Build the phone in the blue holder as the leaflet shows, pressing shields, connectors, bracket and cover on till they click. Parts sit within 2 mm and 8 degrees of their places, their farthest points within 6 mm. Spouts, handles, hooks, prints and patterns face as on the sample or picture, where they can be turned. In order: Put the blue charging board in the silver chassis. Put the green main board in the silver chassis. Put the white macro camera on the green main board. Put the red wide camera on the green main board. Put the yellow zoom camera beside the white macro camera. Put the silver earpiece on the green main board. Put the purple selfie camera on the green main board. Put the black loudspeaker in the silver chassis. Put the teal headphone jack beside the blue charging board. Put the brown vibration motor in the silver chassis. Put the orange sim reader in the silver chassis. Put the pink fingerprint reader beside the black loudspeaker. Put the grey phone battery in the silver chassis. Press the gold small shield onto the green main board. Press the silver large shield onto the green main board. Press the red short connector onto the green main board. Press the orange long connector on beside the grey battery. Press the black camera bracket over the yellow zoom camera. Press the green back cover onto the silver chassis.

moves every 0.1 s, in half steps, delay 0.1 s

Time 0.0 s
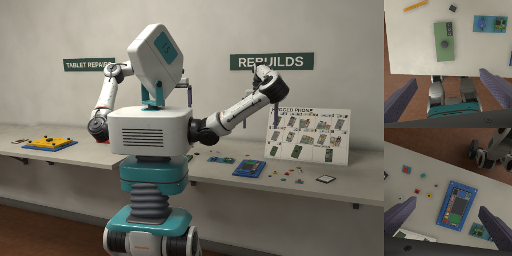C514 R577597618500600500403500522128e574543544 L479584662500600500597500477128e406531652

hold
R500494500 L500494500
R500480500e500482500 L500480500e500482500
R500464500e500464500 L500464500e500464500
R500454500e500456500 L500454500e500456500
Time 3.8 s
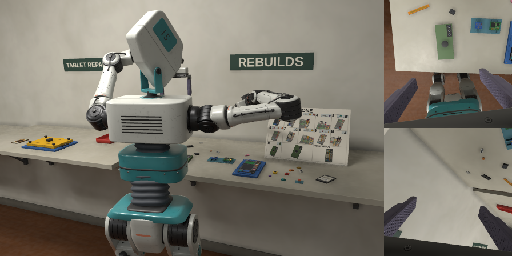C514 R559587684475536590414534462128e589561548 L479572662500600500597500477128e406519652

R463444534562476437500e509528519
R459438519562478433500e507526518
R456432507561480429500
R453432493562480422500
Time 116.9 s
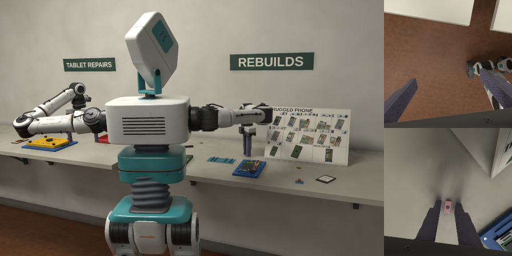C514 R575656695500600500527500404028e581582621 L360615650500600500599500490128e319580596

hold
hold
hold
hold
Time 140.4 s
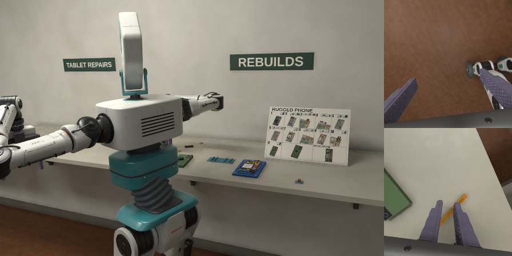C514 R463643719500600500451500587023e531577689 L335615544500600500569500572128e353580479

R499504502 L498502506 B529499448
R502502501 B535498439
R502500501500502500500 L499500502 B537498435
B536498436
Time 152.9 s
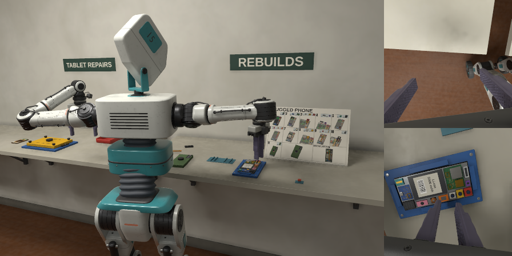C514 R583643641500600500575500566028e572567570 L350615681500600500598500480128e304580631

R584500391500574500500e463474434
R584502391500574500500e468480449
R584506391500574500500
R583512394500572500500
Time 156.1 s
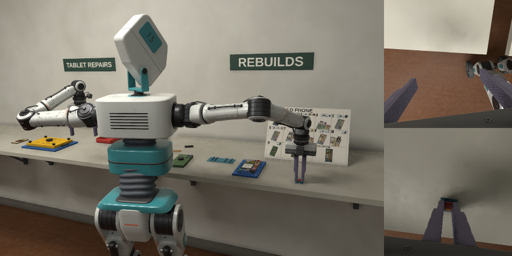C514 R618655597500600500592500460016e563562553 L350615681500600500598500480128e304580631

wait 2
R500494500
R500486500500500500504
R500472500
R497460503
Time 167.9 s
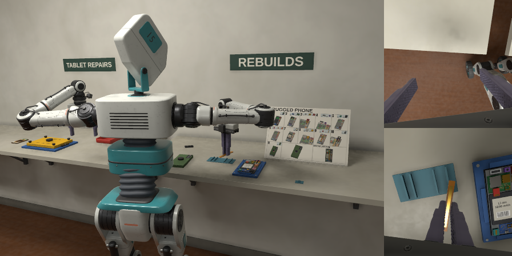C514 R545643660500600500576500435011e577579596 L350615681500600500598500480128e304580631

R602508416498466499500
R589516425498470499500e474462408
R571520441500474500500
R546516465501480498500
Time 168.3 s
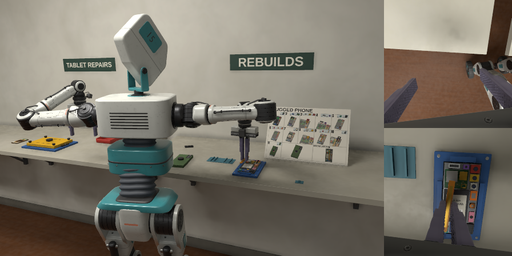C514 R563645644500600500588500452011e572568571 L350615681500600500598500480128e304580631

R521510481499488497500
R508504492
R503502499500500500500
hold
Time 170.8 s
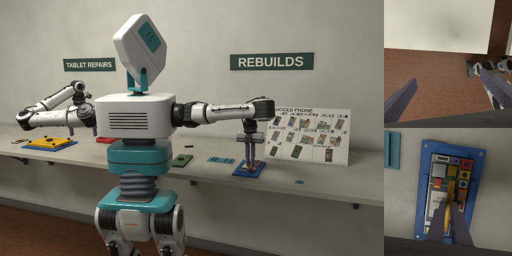C514 R570652639500600500592500461011e571566566 L350615681500600500598500480128e304580631

hold
R500518500
R500504500500500500510
R500500500500500500505
hold
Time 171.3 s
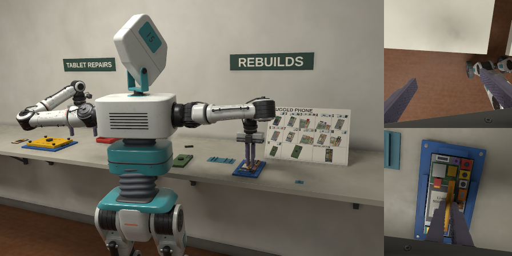C514 R570652639500600500592500461011e571566566 L350615681500600500598500480128e304580631

hold
hold
hold
hold
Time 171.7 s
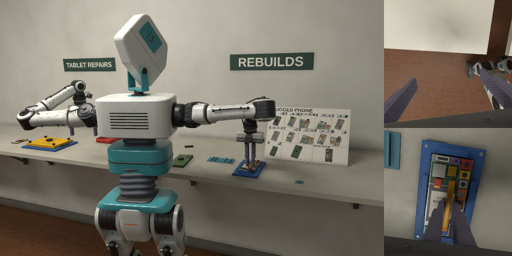C514 R570652639500600500592500461016e570566566 L350615681500600500598500480128e304580631

R500498500
R500494500
R499488502
R499484502
R500488500
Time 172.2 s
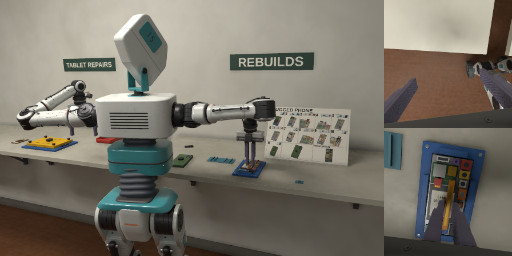C514 R569650639500600500592500461016e570566566 L350615681500600500598500480128e304580631

hold
hold
R500500500500500500484
hold
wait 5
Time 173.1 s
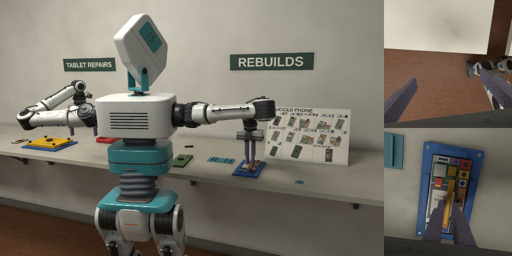C514 R569648639500600500592500461016e570565566 L350615681500600500598500480128e304580631

hold
hold
R500504500
R500506500
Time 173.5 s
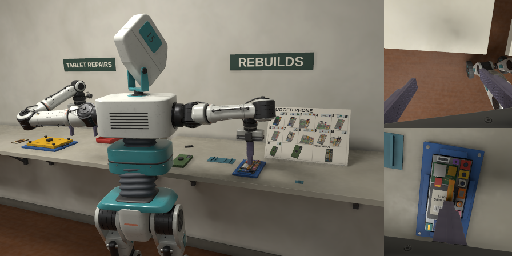C514 R569648639500600500592500461000e570565566 L350615681500600500598500480128e304580631

R500506500
R500506500
hold
R500504500
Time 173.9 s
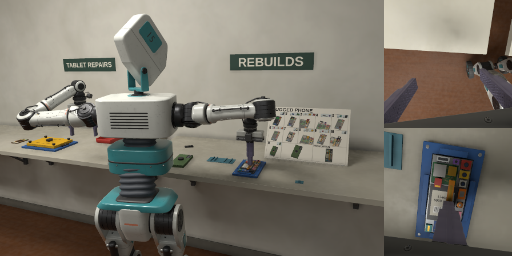C514 R569650639500600500592500461000e570565566 L350615681500600500598500480128e304580631

R500508500
R500512500
R500514500
R500520500
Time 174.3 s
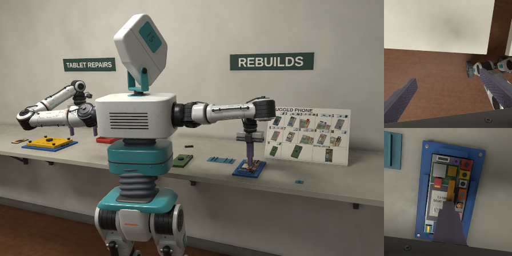C514 R569650639500600500592500461000e570565566 L350615681500600500598500480128e304580631

R500524500
R500528500
R500530500
hold
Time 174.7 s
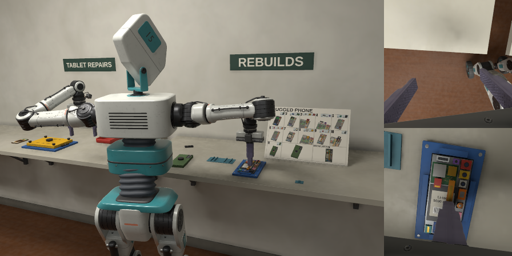C514 R569650639501600500592499461000e571565566 L350615681500600500598500480128e304580631

hold
R500516500
R500502500
R500496500
R500488500
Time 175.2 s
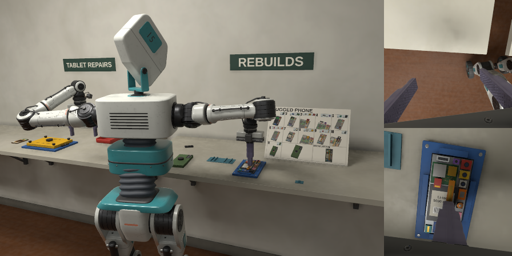C514 R569650639500600500592500461000e570565566 L350615681500600500598500480128e304580631

R500474500
R500466500
R500472500
R500484500
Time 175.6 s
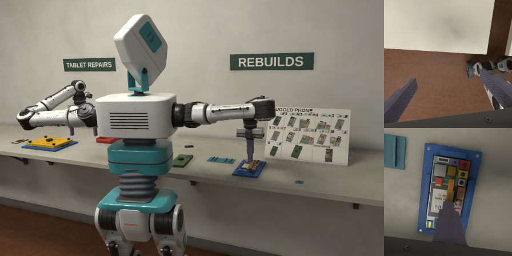C514 R569645639500600500592500461000e570565565 L350615681500600500598500480128e304580631

hold
R500498500
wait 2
B500500501
B500500510
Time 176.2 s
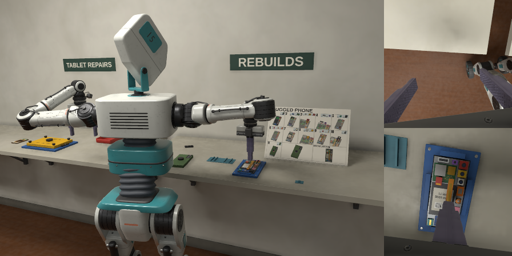C514 R569643639500600500592500461000e570565565 L350615681500600500598500480128e304580631

B500500527
R497500501 L498500499 B500500544
R497500503 B500500555
L498500499 B500500559
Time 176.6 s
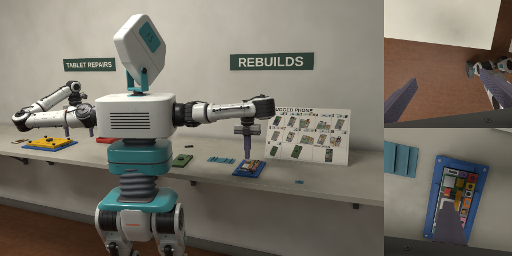C514 R566643649500600500595500468000e572565575 L344615674500600500599500488128e302580621

B500500556
B500500546
B500500529
L502500501 B500500511
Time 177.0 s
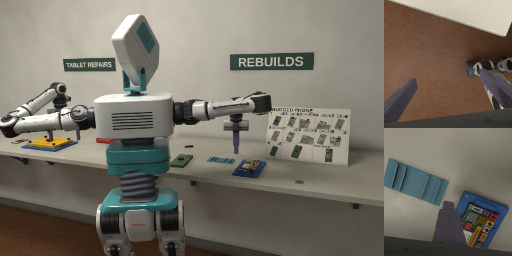C514 R555643670500600500599500484000e573565598 L332615657500600500600500504128e300580598

R503502499e501506494 L504500502
hold
hold
hold
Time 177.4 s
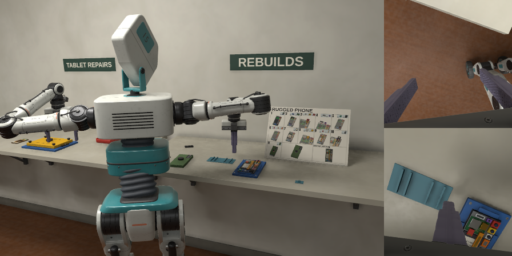C514 R554644672500600500599500486000e573566600 L331615656500600500600500506128e300580595

hold
R496500505
R487500514500498500523
R469500537500496500500
R450498561500494500540
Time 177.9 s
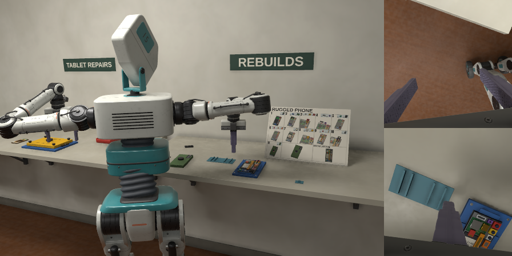C514 R552643673500600500599500486000e574566602 L331615655500600500600500506128e300580595

R431500584500490500540
R417500595500490500540
R412500602500490500540
R411500605500490500533
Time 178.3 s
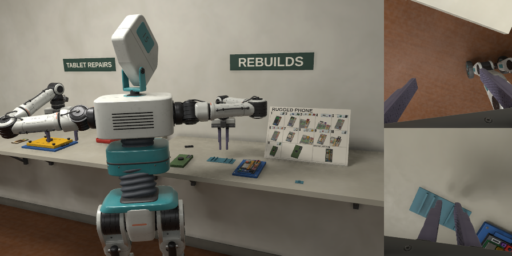C514 R541643687500600500600500492025e574576624 L331615655500600500600500506128e300580595

R411500605502490501500e447536627
R409500604502490501500
R411500605503490499500
R412502603502490501500
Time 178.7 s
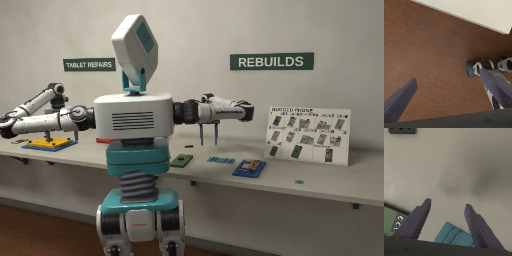C514 R519643713500600499600500500069e562585653 L331615656500600500600500506128e300580595

R412510603502490501500
R413518600503490499500
R424526589503490499500
R440530572502492501500
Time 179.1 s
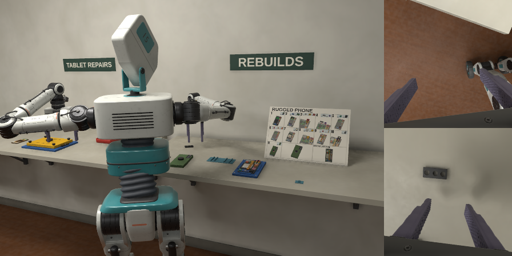C514 R499645735500600499600500507069e541587674 L331615656500600500600500506128e300580595

R465524546504494502500
R483514523
R496506509
hold
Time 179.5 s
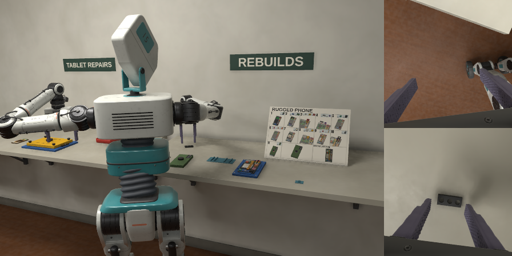C514 R490650746500600499599500511069e528588681 L331615656500600500600500506128e300580595

R502502501
hold
hold
hold
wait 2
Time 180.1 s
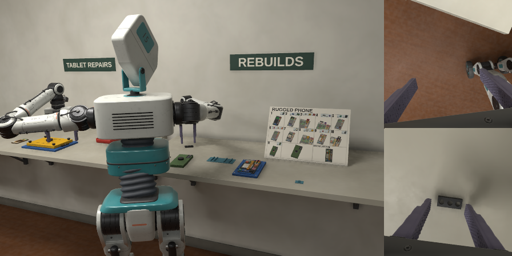C514 R490650746500600500599500512069e528588681 L331615656500600500600500506128e300580595

R501500498
hold
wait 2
R501514503
R503524503
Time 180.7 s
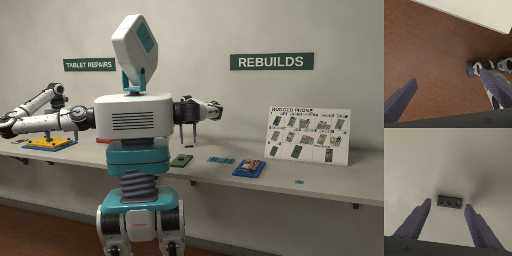C514 R490650746500600500599500512069e528588681 L331615656500600500600500506128e300580595

R503526503
R503518503
R502512501
R502508501
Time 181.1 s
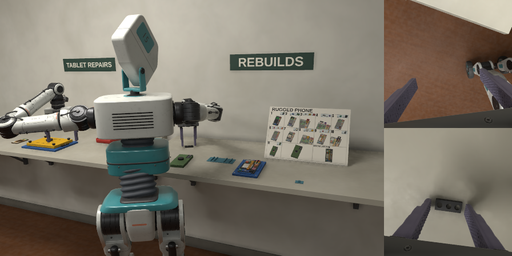C514 R491655747500600500599500512069e528590681 L331615656500600500600500506128e300580595

hold
hold
R500500500500498500478
hold
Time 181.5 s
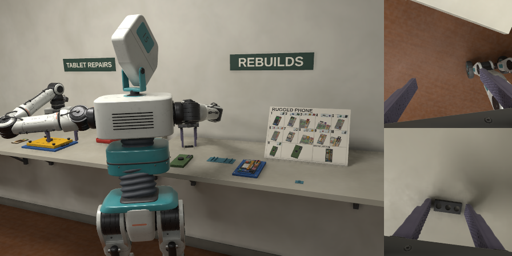C514 R491656747500600500599500512069e528590681 L331615656500600500600500506128e300580595

hold
hold
hold
hold
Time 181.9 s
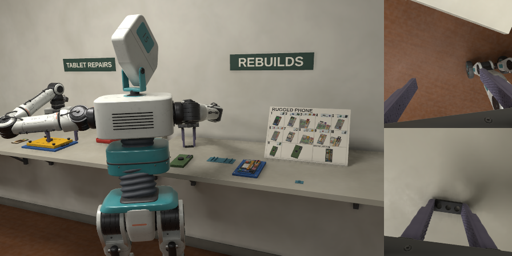C514 R491656747500600500599500512055e528590681 L331615656500600500600500506128e300580595

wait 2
R500494500
R500484500
R500470500500502500500
R503458497500504500500
R515454485498514499500
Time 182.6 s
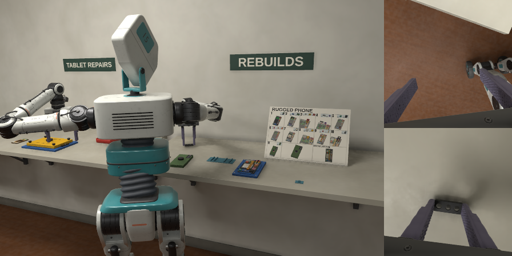C514 R491653747500600500599500512055e528589681 L331615656500600500600500506128e300580595

R530458467498526499500
R552470444500540500500
R574484425500550500500
R586496413497556501500
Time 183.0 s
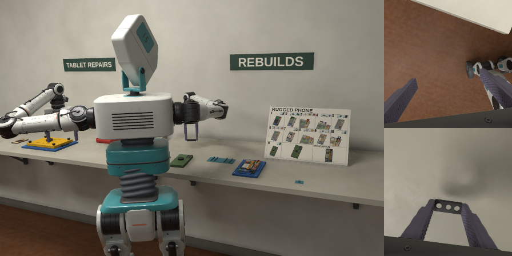C514 R498644740500600501600500493055e537587677 L331615656500600500600500506128e300580595

R589500406497558501500
R590502402497558501500
R592500403497558501500
R592500403497558501500
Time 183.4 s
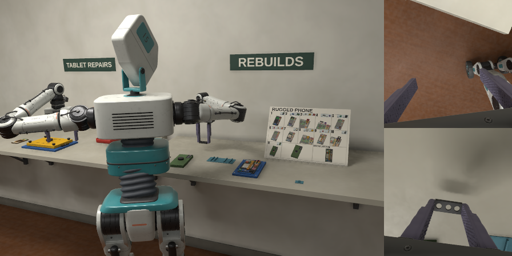C514 R514643723500600501590500457055e558587658 L331615656500600500600500506128e300580595

R591502405497558501500
R591502405498558499500
R591500405498558499500
R591500405497556501500
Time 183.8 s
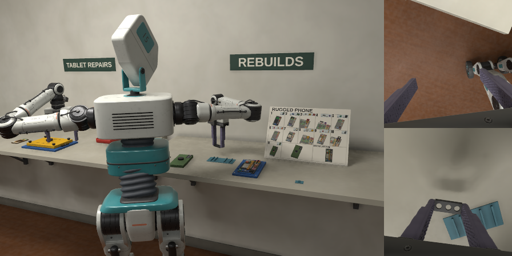C514 R537643699500600501558501419055e572580632 L331615656500600500600500506128e300580595

R590500404497556501500
R590500404498558499500e496446383
R591500405500558500500
R591502406500556500500
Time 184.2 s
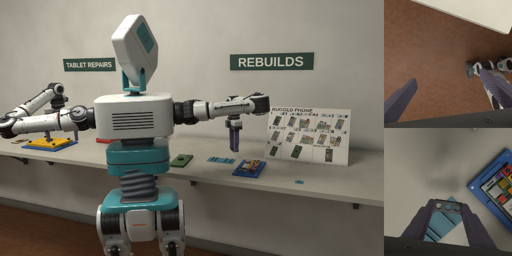C514 R554643680500600500524500403055e574567605 L331615656500600500600500506128e300580595

R590508408498556499500
R578514420498552499500
R560520437498546499500
R539516460498532499500e490496474
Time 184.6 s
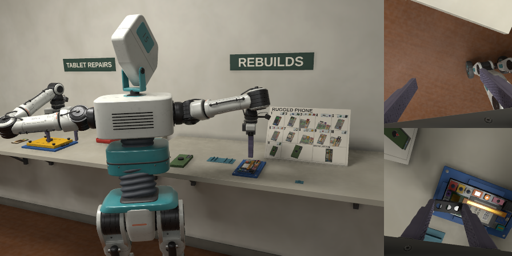C514 R576645658500600500476500403055e568558586 L331615655500600500600500506128e300580595

R520510480500516500500
R508504492500506500500
hold
hold
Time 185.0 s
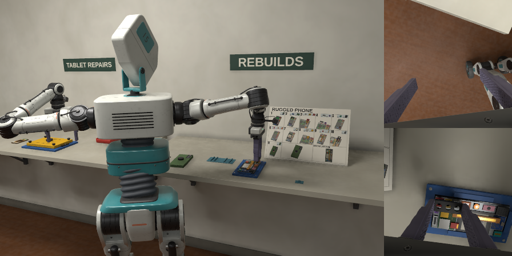C514 R581647652500600500461500408055e567557582 L331615656500600500600500506128e300580595

hold
R499510502
R499516502
R501516503
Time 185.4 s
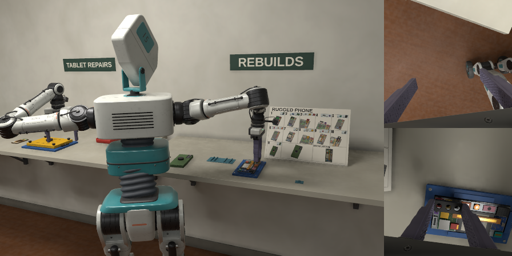C514 R581648652500600500461500408055e567557583 L331615655500600500600500506128e300580595

R501512503
R500508500
R500506500
R500508500
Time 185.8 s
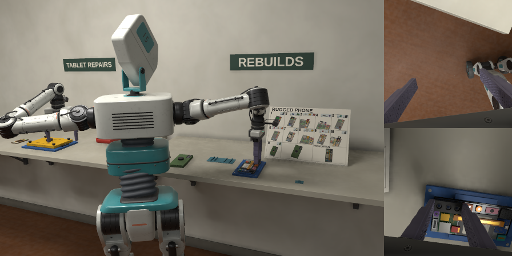C514 R581651653500600500461500408055e567557584 L331615656500600500600500506128e300580595

R500512500
R500518500
R500524500
R500528500
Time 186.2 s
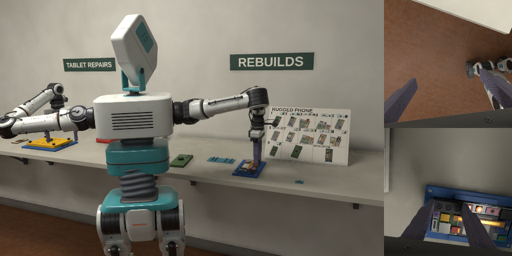C514 R581652653500600500460500408055e567557584 L331615655500600500600500506128e300580595

R500532500500500500500
hold
hold
R500516500
R500502500500500500510
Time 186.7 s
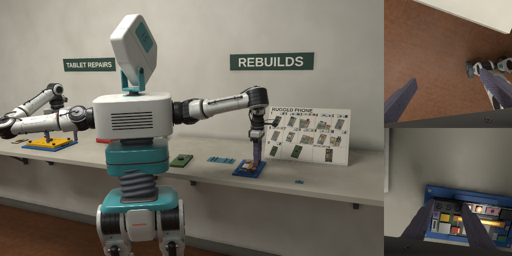C514 R581652653500600500460500408055e568557585 L330616655500600500600500506128e300580595

R500498500500500500505
hold
hold
hold
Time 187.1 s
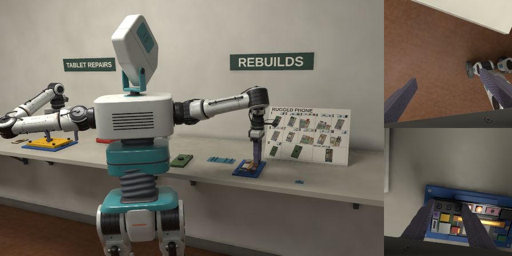C514 R581651653500600500460500408055e567557584 L331615656500600500600500506128e300580595

hold
hold
hold
hold
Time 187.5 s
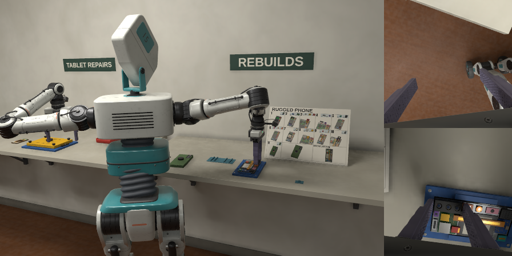C514 R581651653500600500460500408060e567557584 L331615656500600500600500506128e300580595

R500496500
R500488500
R499476502
R495466502500498500500
R481468509500490500500e499502497
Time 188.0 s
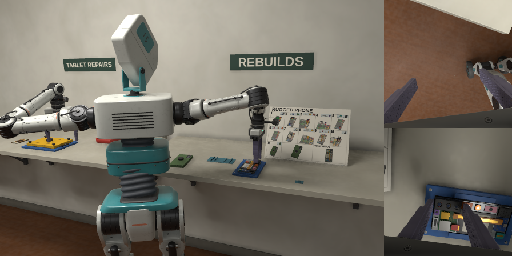C514 R581648653500600500460500408060e567556583 L331615656500600500600500506128e300580595

R460478522500482500496e505508509
R431488538500472500500e512512523
R405498548500464500491e517516540
R388500552500462500500e522522555
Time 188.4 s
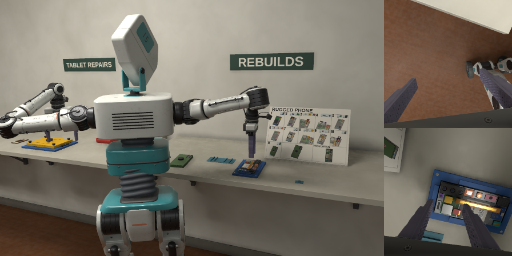C514 R575643656500600500470500405060e568557585 L331615655500600500600500506128e300580595

R377500552499460502496e524530569
R373500547499460502500e524536580
R371502542500460500500e520546596
R369502537500460500500
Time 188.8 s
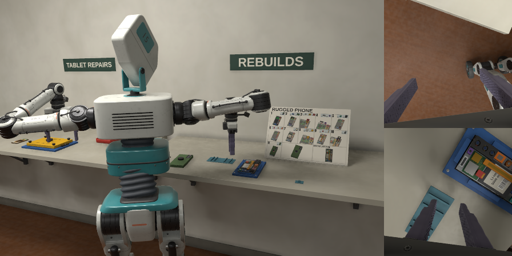C514 R550643667500600500499500400047e573564600 L331615655500600500600500506128e300580595

R369502530499460502500
R367502525499462502500
R365500520501462503500
R365502514501460503500e450562635
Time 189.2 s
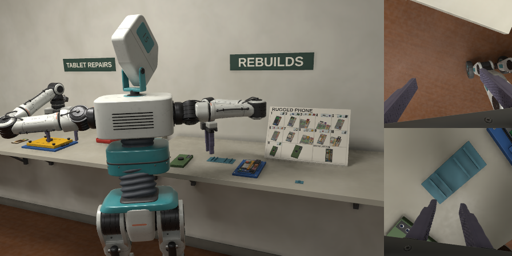C514 R521643675501600499530499404047e573578627 L331615656500600500600500506128e300580595

R370506509499460502500e434552633
R385514505500462500500e429544613
R408520501500468500500
R442516499499478502500
